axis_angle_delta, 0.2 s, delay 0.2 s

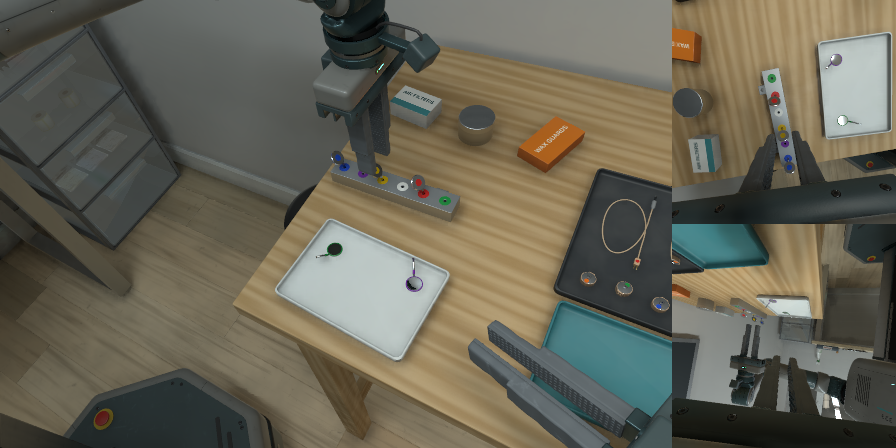R 648 -135 150, -41 89 -21, -91 -42 0, 13. L 636 188 74, 1 0 -100, -74 -67 0, 28. Camera 538 -269 572, 3 59 -81, 96 -25 -15

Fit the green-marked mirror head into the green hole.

right position: 0.0 0.0 0.0
left position: -3.3 -3.2 0.6; rotation: 0.00 0.00 -1.00 41.3
